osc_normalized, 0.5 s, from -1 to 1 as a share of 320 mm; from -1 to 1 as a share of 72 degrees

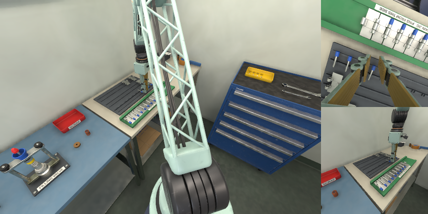R 647 -514 61, -1 0 -100, -26 97 0, 26. Camera 28 143 726, 42 -58 -70, -81 -58 0

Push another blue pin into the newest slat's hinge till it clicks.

[0.052, 0.023, -0.007, -0.001, -0.002, -0.152, 0.71]
